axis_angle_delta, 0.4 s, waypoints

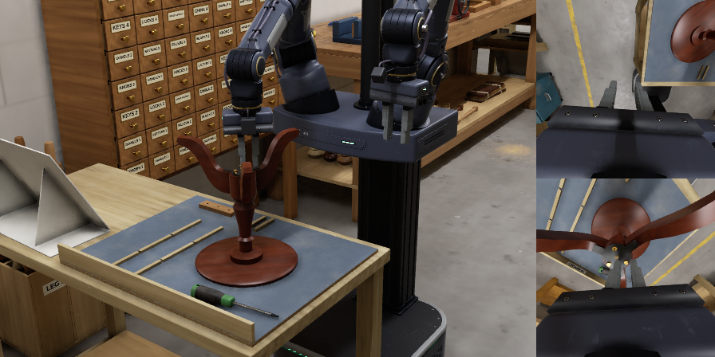R 541 22 275, 0 0 -100, -68 73 0, 17. L 452 349 370, 2 -1 -100, -8 -100 1, 31. Base. Camera 1725 1027 848, -72 -58 -37, -62 79 -3

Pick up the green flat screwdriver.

right position: -0.6 -0.5 7.3; rotation: 0.08 -0.24 0.97 6.8; gripper: 2.3
left position: 8.3 -5.2 -5.3; rotation: -0.07 -0.20 -0.98 28.7; gripper: 2.5
base: 0.0 0.0 0.0
